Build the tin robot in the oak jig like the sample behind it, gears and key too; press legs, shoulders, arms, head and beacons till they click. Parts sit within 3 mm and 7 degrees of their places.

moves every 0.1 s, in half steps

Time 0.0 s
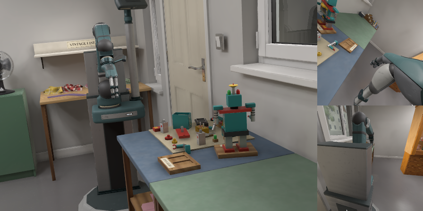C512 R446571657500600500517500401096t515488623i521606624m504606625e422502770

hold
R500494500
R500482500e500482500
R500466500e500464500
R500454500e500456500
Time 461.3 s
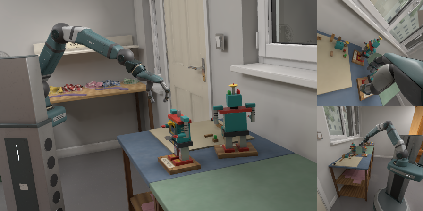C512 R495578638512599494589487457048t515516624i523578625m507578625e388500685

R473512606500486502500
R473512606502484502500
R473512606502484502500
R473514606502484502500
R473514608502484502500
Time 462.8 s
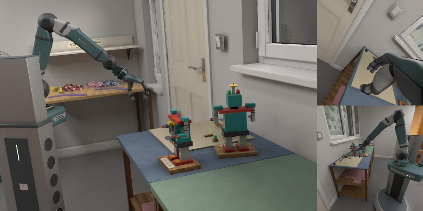C512 R468590721509600500599491508048t515516624i523578625m507578625e367486709

R459518604500476502500
R455518604502476502500
R453518602502476504500
R453520602500476504500
R451520603500476502500
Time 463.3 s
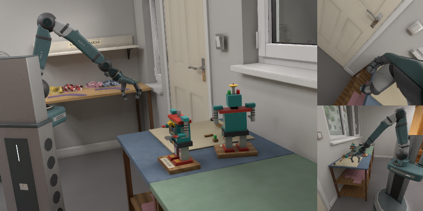C512 R456596748507600501595493530048t515516624i523578625m507578625e364485715

R449520601500476502500
R447520599500474502500
R445520601500474502500
R443520599500474502500
R441520597500474502500
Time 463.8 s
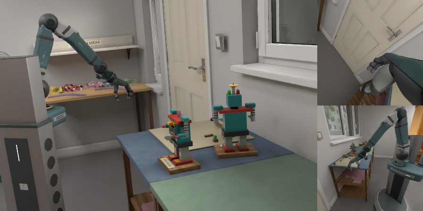C512 R441601773505600502585495553048t515516624i523578625m507578625e364486721

R439520597500476502500
R439520599500476502500
R439518599500474502500
R437518597500474502500
R437518595500476502500
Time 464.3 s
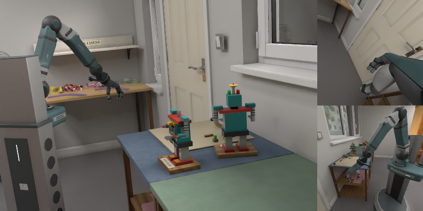C512 R425606797503600502570497571048t515516624i523578625m507578625e365488730

R437518595500476502500
R435518595500476502500
R435518595500478502500
R435516595500478502500
R435516593500478502500
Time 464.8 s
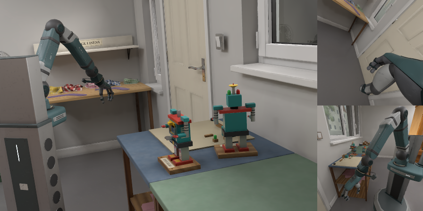C512 R409611822501600501553499585048t515516624i523578625m507578625e365493743

R435518593500480502500
R435518593500480500500
R435516591500480500500
R437516585500482500500
R451512567500488502500
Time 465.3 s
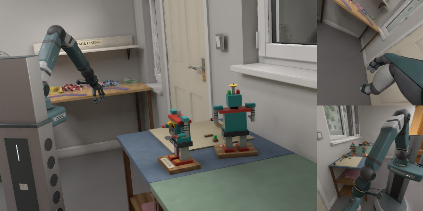C512 R392615844500600500537500593048t515516624i523578625m507578625e362500757

R464508546500492502500
R480504524
R492502508
hold
hold
hold
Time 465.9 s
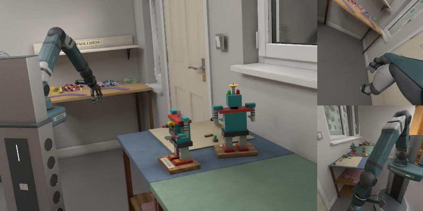C512 R389616849500600500535500594048t515516624i523578625m507578625e361503761

B500500495
B500500487
B500500478
B500500469
B500500460
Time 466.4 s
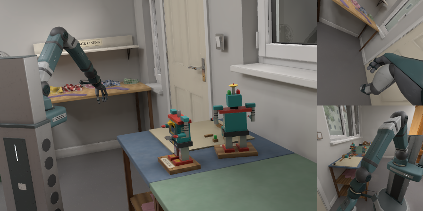C512 R400616845500600500542500591048t515516624i523578625m507578625e365503759

R502500500 B500500452
B500500445
B500500439
B500500433
R502500500 B500500428
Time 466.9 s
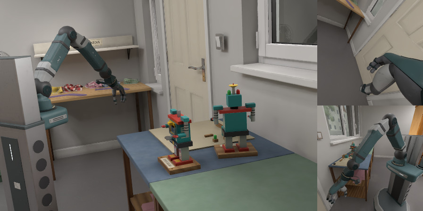C512 R433616826500600500561500579048t515516624i523578625m507578625e378503752

B500500424
B500500422
B500500420
B500500419
B500500419
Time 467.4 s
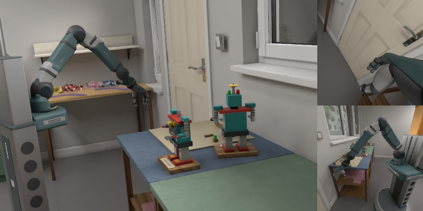C512 R468616792500600500582500557048t515516624i523578625m507578625e393503737

B500500420
B500500422
B500500425
B500500429
B500500435
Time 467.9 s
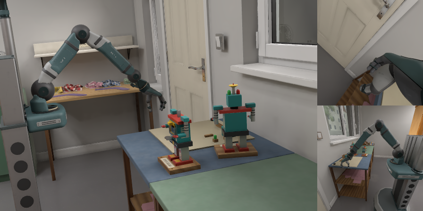C512 R491616750500600500595500532048t515516624i523578625m507578625e403503719

B500500442
B500500448
R498498499 B500500455
B500500463
R499500502 B500500472
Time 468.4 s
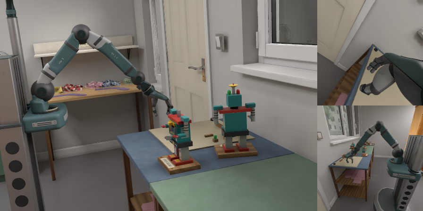C512 R498616723500600500599500515048t515516624i523578625m507578625e407503706

B500500481
B500500490
R500500500 B504500497
B517500500
B532500501
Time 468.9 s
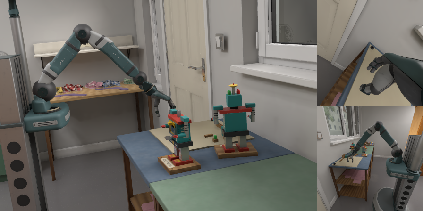C512 R503616720500600501599500512048t515516624i523578625m507578625e410503704

R506504501 B542500500
B542500500
B533500500
B517500500
hold
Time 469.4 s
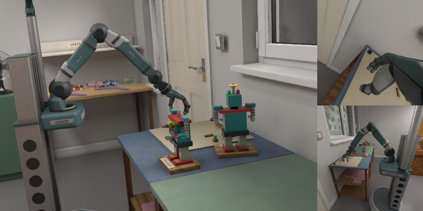C512 R520617722500600500599500512048t515516624i523578625m507578625e428503706

hold
hold
hold
hold
hold
